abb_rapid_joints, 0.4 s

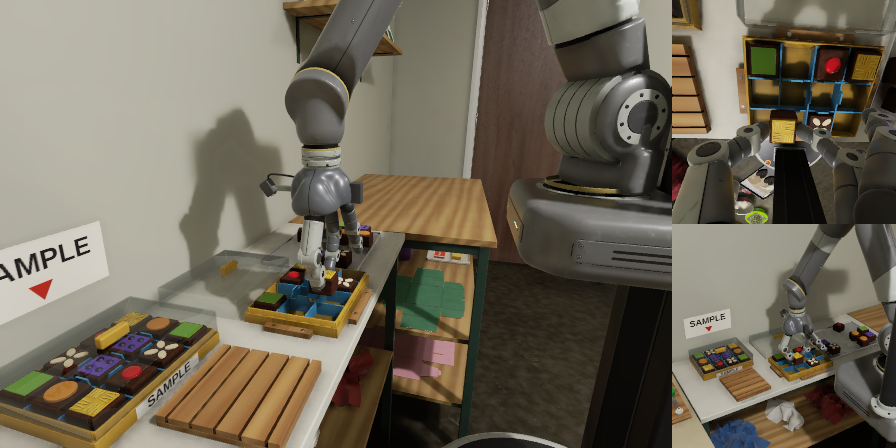R joints -25 21 -8 129 -8 36 95, 451 107 85, 0 -4 -100, 2 -100 4, 34, tips 0 -31 176, 30 106 170, 0 26 178, -30 110 169. Torso joints 705. Camera 241 657 336, 31 -91 -28, -95 -32 0
MoveAbsJ [-24.6,20.8,-8.5,128.6,-7.9,36.4,94.8], vmax, fine, tool0;
g_MoveTo 33.8;
Set_thumb [0.0,-30.9,175.6];
Set_index [30.3,105.9,170.4];
Set_middle [0.0,26.3,177.5];
Set_ring [-30.3,109.6,169.1];
Set_torso [705.0];

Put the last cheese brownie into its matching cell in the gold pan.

MoveAbsJ [-28.2,21.3,-7.6,129.3,-7.0,35.0,99.4], vmax, fine, tool0;
g_MoveTo 18.9;
Set_thumb [0.0,-27.7,174.9];
Set_index [30.3,105.6,170.6];
Set_middle [0.0,21.5,176.2];
Set_ring [-30.3,113.7,165.7];
